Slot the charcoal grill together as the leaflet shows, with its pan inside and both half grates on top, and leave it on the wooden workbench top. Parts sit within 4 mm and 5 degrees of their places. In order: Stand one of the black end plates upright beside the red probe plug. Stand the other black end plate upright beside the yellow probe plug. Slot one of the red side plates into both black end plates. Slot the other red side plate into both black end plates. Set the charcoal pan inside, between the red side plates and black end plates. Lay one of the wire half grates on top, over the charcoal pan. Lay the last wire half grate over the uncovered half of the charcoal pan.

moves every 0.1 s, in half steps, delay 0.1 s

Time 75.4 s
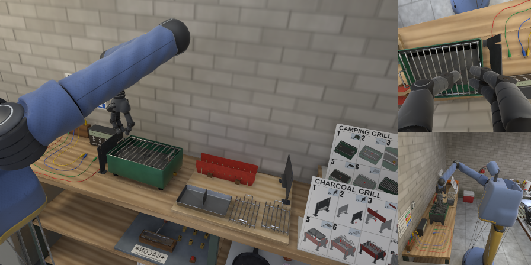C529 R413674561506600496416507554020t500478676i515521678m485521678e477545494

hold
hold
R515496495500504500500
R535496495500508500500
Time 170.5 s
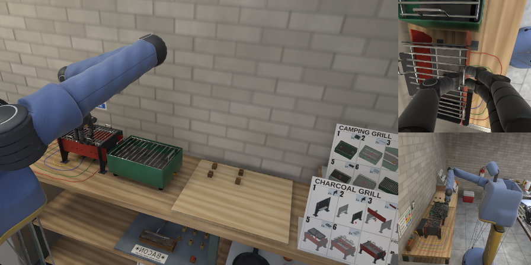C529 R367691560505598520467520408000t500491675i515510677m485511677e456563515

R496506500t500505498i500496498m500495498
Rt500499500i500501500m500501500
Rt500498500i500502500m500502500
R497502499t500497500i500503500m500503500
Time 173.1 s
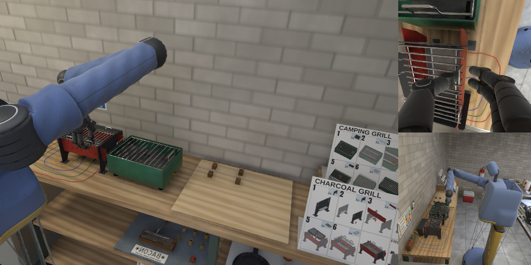C529 R366693558505598520467520408017t500479677i515519678m485519678e456565516

hold
R497498497
hold
hold
R500498504t500497500i500505500m500504500
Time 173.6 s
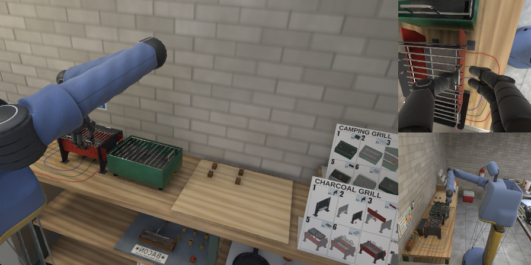C529 R366693557505598520467520408017t500479677i515519678m485519678e456565516

R502498510t500488500i500512500m500512500
R502494510e501492497
R501488506t500492500e503490497
R497476503t500498500
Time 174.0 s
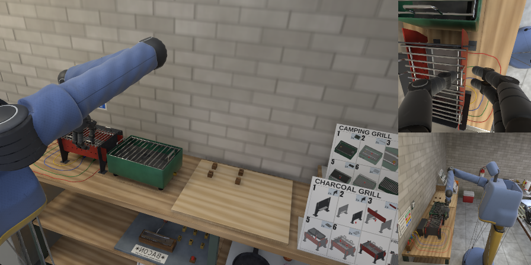C529 R367693559505598520467520408035t500470677i515528678m485527678e456564516

R496464500
R496444495
R496424491502500499500
R491412480507500497500e497434479
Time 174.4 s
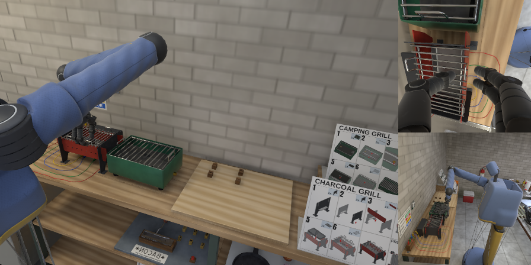C529 R367685559504598520467520408040t500468677i515530678m485531678e457559514

R487408466515500494500
R482412453521500493500
R477420442525500491500e465420485
R476436441520500491500e440396483
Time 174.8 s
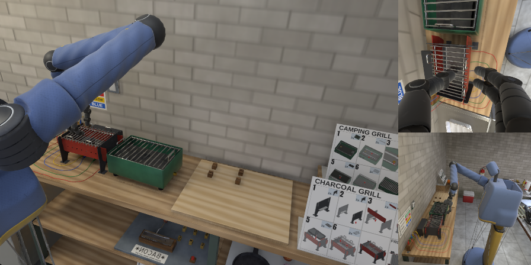C529 R365666552507595530468531411040t500468677i515531678m485531678e455543509

R478450444515500494500e436398478
R482466455e451418474
R489478470501500497500e465436474
R495490485e482464484
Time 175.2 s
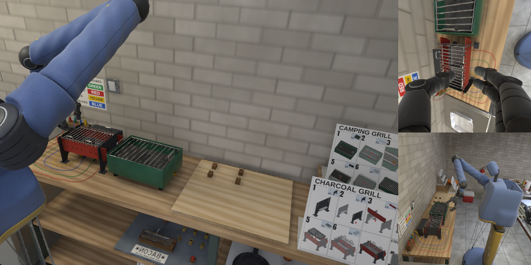C529 R360655541512590542469543415040t500468677i515531678m485531678e441521505

hold
R498498501
hold
hold
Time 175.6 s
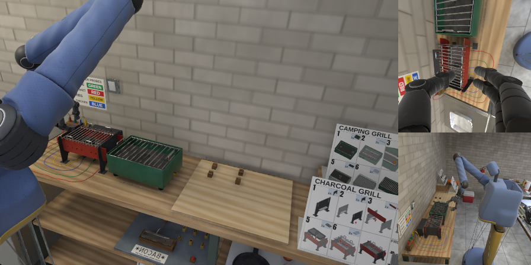C529 R360654539512590542470543415040t500468677i515531678m485531678e438516503

hold
R493498499
R493498499
hold
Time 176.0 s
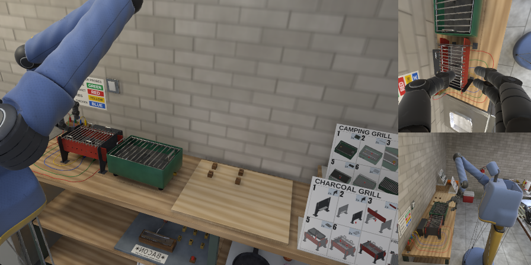C529 R360653539512590542470543415040t500468677i515531678m485531678e438516503

hold
hold
hold
hold
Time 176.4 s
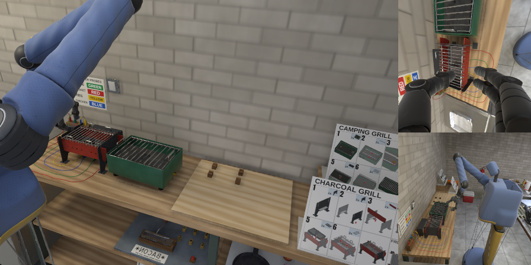C529 R360653539512590542470543415040t500468677i515531678m485531678e437516503

hold
hold
hold
hold
